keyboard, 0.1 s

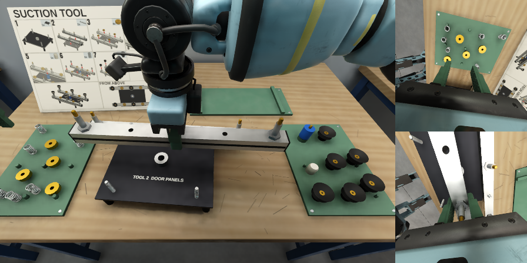R -39 281 226, 0 100 1, 6 -1 100, 30. L -385 268 222, -1 100 1, 3 -1 100, 46. Base. Head 0 50. Camera 1284, 0 76 65, 100 0 0

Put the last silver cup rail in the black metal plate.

R> a12 f4 s17 x30
